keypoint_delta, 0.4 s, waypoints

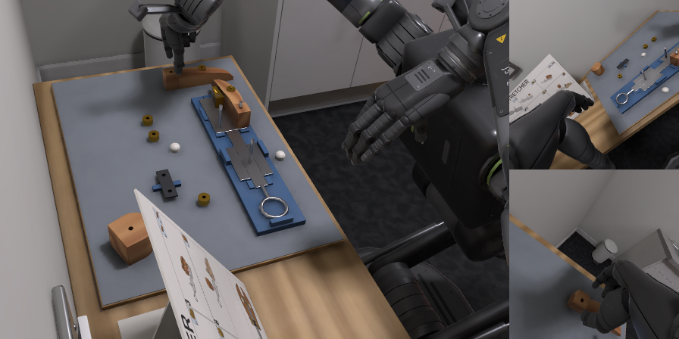R -109 641 958, 0 100 0, -39 0 92, 27, tips 15 18 124, 15 76 125, 7 43 74, -10 40 66, -21 39 59. L 238 509 597, 0 100 0, 95 0 30, 96, tips 15 12 123, 21 -106 124, 4 -106 125, -13 -107 122, -28 -104 102. Camera 718, 6 70 71, 100 -9 0

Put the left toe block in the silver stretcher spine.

R501527499502499496498499504t500499500m500500500l500500500 L500500500
